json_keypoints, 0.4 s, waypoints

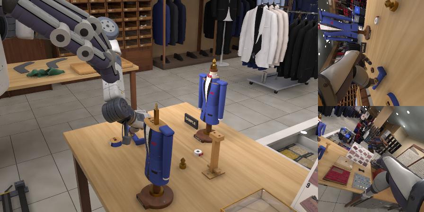R 448 -430 1367, 32 11 -94, 89 32 34, 96, tips 15 -12 123, 21 106 124, 4 106 125, -13 107 122, -28 104 102. L 489 301 914, -17 60 -79, -96 -28 -1, 32, tips 15 -14 124, 15 -79 125, 7 -43 74, -10 -41 66, -22 -39 59. Camera 551 -670 1458, 1 92 -40, 100 -1 0
{"right": {"points": [410.2, -443.1, 1480.4, 396.7, -448.1, 1347.9, 499.6, -411.2, 1386.8], "thumb": [15.0, -12.0, 123.1], "index": [21.1, 105.7, 124.2], "middle": [4.0, 106.3, 125.3], "ring": [-12.5, 106.7, 121.6], "little": [-28.1, 104.4, 102.2]}, "left": {"points": [509.1, 229.0, 1008.2, 464.4, 293.3, 913.7, 513.9, 307.8, 914.2], "thumb": [15.1, -14.4, 124.4], "index": [15.3, -79.0, 125.2], "middle": [6.7, -43.1, 74.0], "ring": [-10.1, -40.5, 65.8], "little": [-21.5, -39.4, 59.2]}}

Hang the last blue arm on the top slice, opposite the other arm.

{"right": {"points": [410.7, -445.3, 1479.4, 397.2, -450.1, 1346.9, 500.0, -413.1, 1385.9], "thumb": [14.9, -12.0, 123.1]}, "left": {"points": [508.7, 232.7, 994.1, 464.5, 297.5, 899.7, 513.8, 311.6, 900.2], "thumb": [15.1, -14.6, 124.3], "middle": [6.7, -43.1, 74.1], "ring": [-10.2, -40.6, 64.0], "little": [-21.3, -39.4, 59.3]}}
